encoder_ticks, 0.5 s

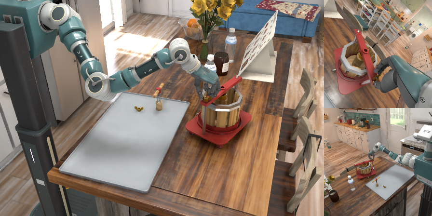R joints -43 42 94 85 49 -82 0, 57 -769 229, 3 0 -100, 41 -91 1, 21, tips 9 28 124, 24 63 125, 7 65 125, -10 41 61, -22 40 55. Torso joints 885. Base. Camera -1012 -1026 904, 77 32 -56, 37 -93 -2
1559,2523,3122,3015,2603,1120,2052,21,9,28,124,24,63,125,7,65,125,-10,41,61,-22,40,55,885,0,0,2048

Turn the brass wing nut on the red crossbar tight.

1567,2521,3109,3034,2552,1114,2133,19,15,31,124,24,65,125,6,64,125,-10,41,64,-21,39,57,885,0,0,2048
